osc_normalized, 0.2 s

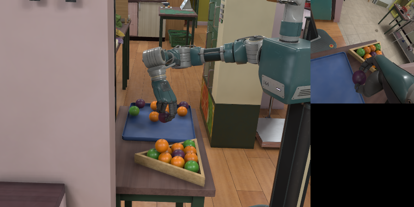R 502 -96 880, 4 -21 -98, -23 95 -21, 39, tips 15 19 124, 23 73 125, 6 73 125, -11 43 56, -22 42 51. Camera 973 1044 1419, -33 -87 -37, -94 34 3

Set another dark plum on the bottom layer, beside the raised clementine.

[0.044, 0.296, 0.018, 0.000, -0.003, -0.021, 0.50, 0.000, 0.000, 0.000, 0.000, 0.000, 0.000, 0.000, 0.000, 0.000, 0.000, 0.000, 0.000, 0.000, 0.000, 0.000]
